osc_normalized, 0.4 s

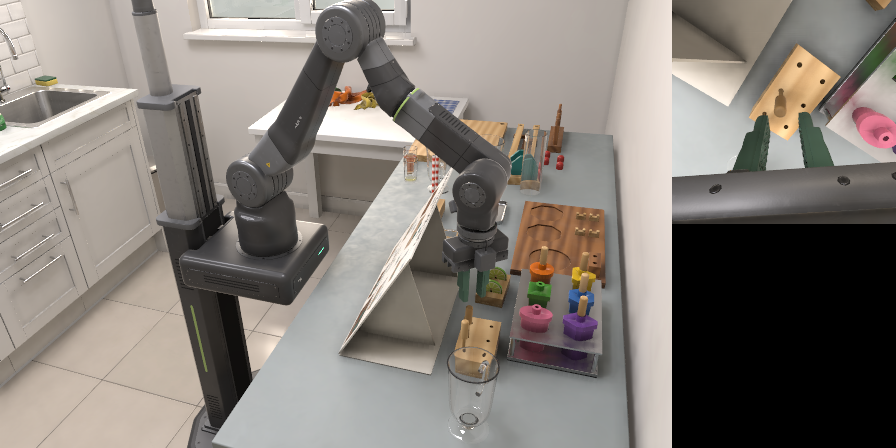R 583 -157 1000, 0 0 -100, 76 65 0, 27. Base. Camera 705 -1079 1685, -34 80 -50, 93 36 -6

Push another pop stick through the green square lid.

[-0.014, -0.006, -0.024, 0.000, 0.000, 0.000, 0.52, 0.000, 0.000, 0.000]
